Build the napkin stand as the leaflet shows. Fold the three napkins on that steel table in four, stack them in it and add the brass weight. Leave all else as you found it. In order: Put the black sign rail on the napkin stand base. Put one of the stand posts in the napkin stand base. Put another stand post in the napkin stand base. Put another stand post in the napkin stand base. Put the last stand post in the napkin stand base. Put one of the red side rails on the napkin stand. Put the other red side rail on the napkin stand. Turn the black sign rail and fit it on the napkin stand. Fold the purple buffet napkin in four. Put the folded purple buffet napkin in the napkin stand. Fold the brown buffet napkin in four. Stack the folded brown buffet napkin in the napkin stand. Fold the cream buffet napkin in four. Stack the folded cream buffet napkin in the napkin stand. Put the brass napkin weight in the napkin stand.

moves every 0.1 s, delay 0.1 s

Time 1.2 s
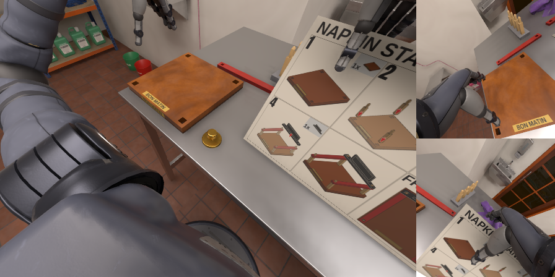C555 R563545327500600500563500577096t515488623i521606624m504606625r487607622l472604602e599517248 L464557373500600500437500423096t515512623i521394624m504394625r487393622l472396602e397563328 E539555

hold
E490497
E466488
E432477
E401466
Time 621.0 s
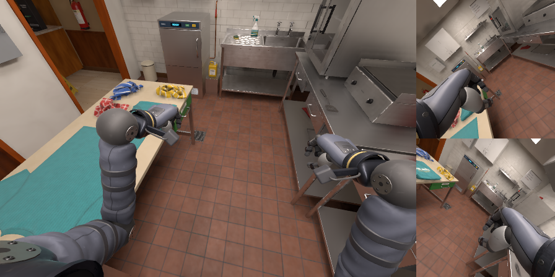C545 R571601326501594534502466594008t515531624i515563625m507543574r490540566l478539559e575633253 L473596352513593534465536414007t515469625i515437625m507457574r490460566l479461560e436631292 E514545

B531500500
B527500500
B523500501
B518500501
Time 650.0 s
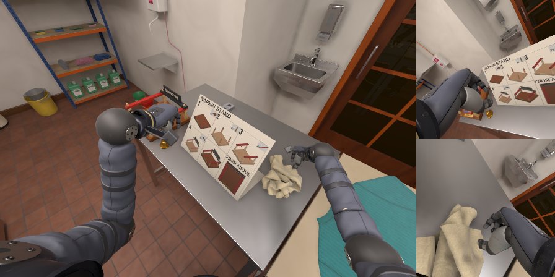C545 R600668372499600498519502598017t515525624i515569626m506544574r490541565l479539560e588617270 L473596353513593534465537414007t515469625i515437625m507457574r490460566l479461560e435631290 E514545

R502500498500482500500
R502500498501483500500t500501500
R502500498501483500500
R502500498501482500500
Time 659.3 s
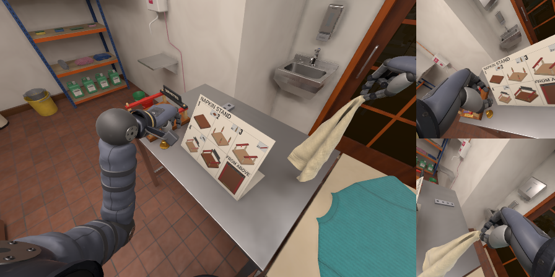C545 R604562350497592538494461592000t516540624i517555625m507545563r490543556l478541551e616591264 L473596353513593534465537414007t515469625i515437625m507457574r490460566l479461560e435631290 E514545

R492470486503500500500
R492471486503500500500
R492471486504500501500
R492471485504500501500
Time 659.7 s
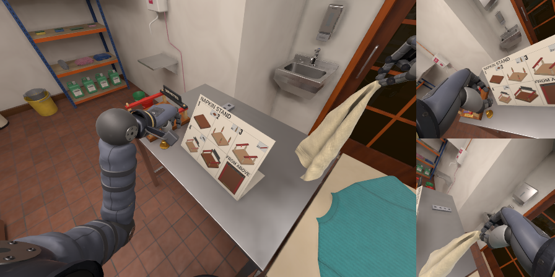C545 R600549344497590544494456590000t516540624i517555625m507545563r490543556l478541551e618586266 L473596353513593534465537414007t515469625i515437625m507457574r490460566l479461560e435631290 E514545

R492471485503500500500
R492473486503499500500
R493479490
R496486494502500500500
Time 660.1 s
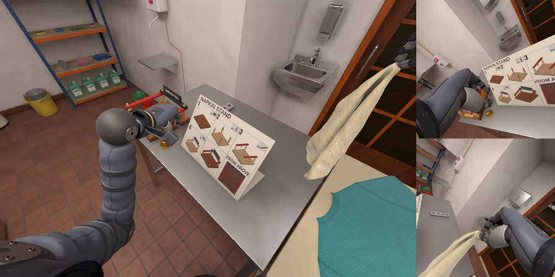C545 R597536338497588548494452587000t516540624i517555625m507545563r490543556l478541551e619579269 L473596353513593534465537414007t515469625i515437625m507457574r490460566l479461560e435631290 E514545

R498494497
hold
hold
hold
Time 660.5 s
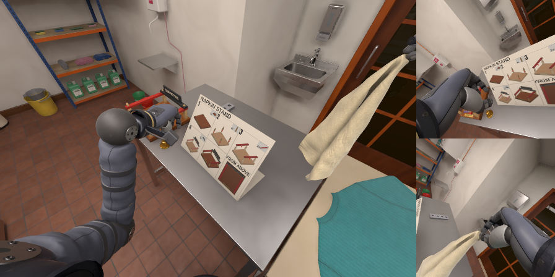C545 R596532336497587550494450586000t516540624i517555625m507545563r490543556l478541551e619577270 L473596353513593534465537414007t515469625i515437625m507457574r490460566l479461560e435631290 E514545

hold
hold
hold
hold
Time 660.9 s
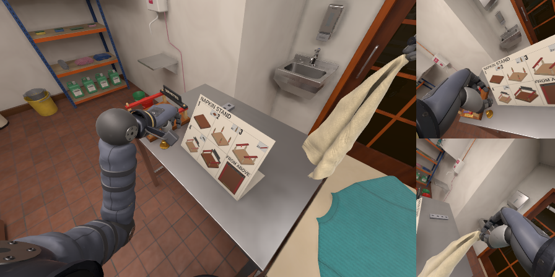C545 R596533336497587550494450586000t516540624i517555625m507545563r490543556l478541551e619577270 L473596353513593534465537414007t515469625i515437625m507457574r490460566l479461560e435631290 E514545

hold
hold
hold
hold
